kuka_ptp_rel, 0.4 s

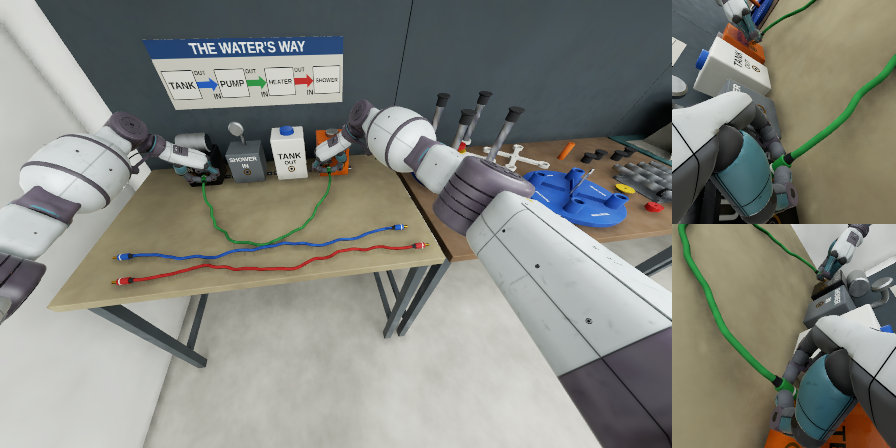R joints 108 5 -72 35 104 -63 -90, 990 88 50, 35 8 -93, -22 98 0, 2, tips 26 42 133, 27 73 135, 9 56 78. L joints 86 51 -39 59 92 -71 -84, 891 536 53, 33 12 -94, -34 94 0, 2, tips 25 -41 133, 27 -73 135, 9 -56 78. Torso joints 384. Base. Camera 233 6 535, 69 5 -72, 7 -100 0

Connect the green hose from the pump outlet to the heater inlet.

R: PTP_REL {A1 0.03, A2 -0.82, A3 0.20, A4 -1.57, A5 0.07, A6 -0.15, A7 -0.85}
R: GRIP(0.0)
R: SET_thumb({thumb_x -0.9, thumb_y -8.0, thumb_z 5.0})
R: SET_index({index_x -2.0, index_y 6.9, index_z 5.9})
R: SET_middle({middle_x 0.0, middle_y 0.0, middle_z -1.2})
L: PTP_REL {A1 0.21, A2 -0.46, A3 -0.05, A4 -0.92, A5 -0.08, A6 0.00, A7 -0.54}
L: GRIP(0.2)
L: SET_thumb({thumb_x -0.6, thumb_y 1.9, thumb_z 0.9})
